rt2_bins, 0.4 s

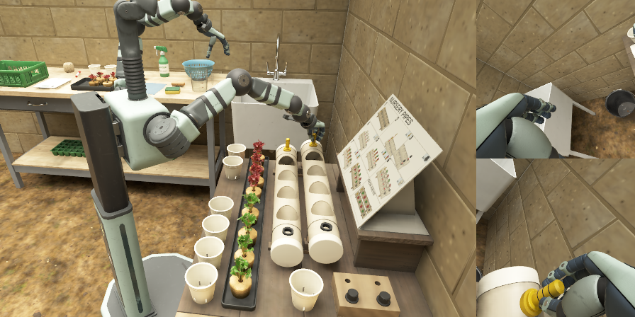R 705 -228 173, 18 7 -98, 98 7 19, 7, tips 11 29 103, 21 50 106, 3 47 104, -10 44 102. L 464 151 483, 0 0 -100, -100 0 0, 81, tips 13 10 103, 18 -89 104, 3 -90 105, -11 -90 102. Base. Camera -271 -1093 796, 49 72 -50, 83 -56 0

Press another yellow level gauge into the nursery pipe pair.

0 128 128 129 127 127 128 255 128 130 127 128 130 129 128 128 128 128 128 128 127 128 128 128 128 128 0 128 128 128 128 128 128 128 128 128 128 128 128 128 128 128
